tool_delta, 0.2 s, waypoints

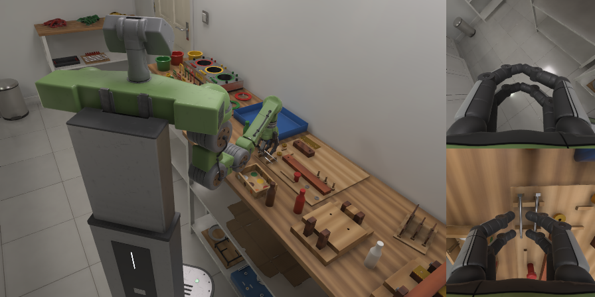R 241 901 1211, 0 100 0, 85 0 53, 17, tips 19 -16 147, 18 16 146, -18 16 146, -18 -16 146. L -539 777 1357, -20 70 68, 93 35 -9, 0, tips 18 7 141, 18 -2 142, -18 -5 141, -18 5 141. Base. Camera 961, 2 59 80, 100 -4 0

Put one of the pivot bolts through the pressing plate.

R500500500500500500501i500501500m500500500r500500500 L500500500500500500500t500470477i500540459m500539462r500461461 B500500500
